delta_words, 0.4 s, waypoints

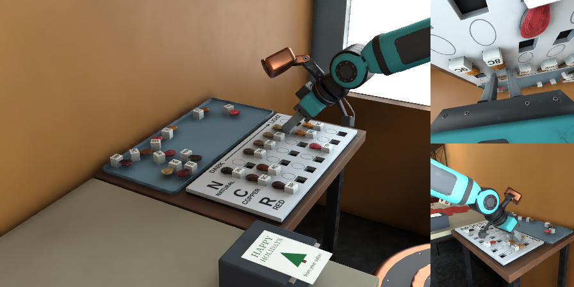R 165 554 1150, -54 77 34, -53 0 -85, 21. Base. Camera 589, -1 46 89, 100 3 0

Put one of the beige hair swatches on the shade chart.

R right 0 cw 1 open 12
